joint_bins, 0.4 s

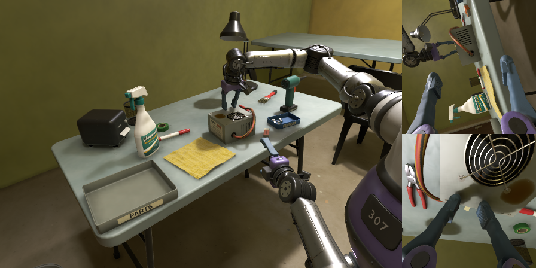R joints 18 99 -13 94 -96 89 -110, 394 -644 109, 10 -24 -97, 93 38 0, 30. L joints 57 -2 -86 94 -150 17 -63, 342 -299 60, 8 -99 -13, 0 13 -99, 100. Torso joints 38. Camera 582 389 548, -5 -88 -48, -99 9 -7

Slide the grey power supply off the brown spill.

129 127 119 128 127 120 129 77 99 117 136 108 125 103 99 255 127
